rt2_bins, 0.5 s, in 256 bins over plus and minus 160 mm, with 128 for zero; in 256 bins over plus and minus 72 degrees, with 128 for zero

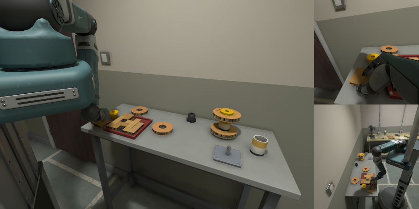R 182 402 43, -30 66 -69, 91 41 0, 30, tips 15 15 125, 15 75 125, 6 43 74. Base. Camera 113 -414 439, 45 81 -38, 87 -49 -1

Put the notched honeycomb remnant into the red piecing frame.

0 128 128 111 128 128 128 199 128 134 128 128 125 128 128 128 128 128 128 128
